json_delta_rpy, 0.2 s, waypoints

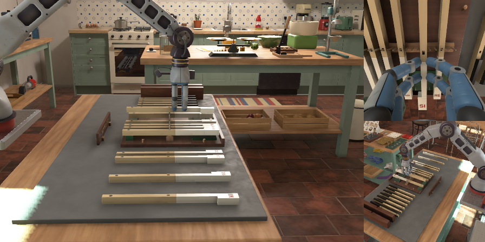R 906 150 917, -2 0 -100, -2 100 0, 7, tips 18 -12 146, 18 11 145, -18 10 146, -18 -13 146. Base. Camera 866 -1159 1286, 4 95 -31, 100 -4 1

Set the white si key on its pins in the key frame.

{"arm": {"position": {"x": 1.3, "y": -1.3, "z": -3.0}, "rotation": {"roll": 0.0, "pitch": 0.1, "yaw": 0.0}, "grip": 0.00, "thumb": {"thumb_x": 0.0, "thumb_y": 14.7, "thumb_z": -6.9}, "index": {"index_x": 0.0, "index_y": -19.7, "index_z": -10.1}, "middle": {"middle_x": 0.0, "middle_y": -21.0, "middle_z": -11.0}, "ring": {"ring_x": 0.0, "ring_y": 21.9, "ring_z": -10.7}}, "base": {"forward": 0.0, "left": 0.1, "turn_left": 0.0}}
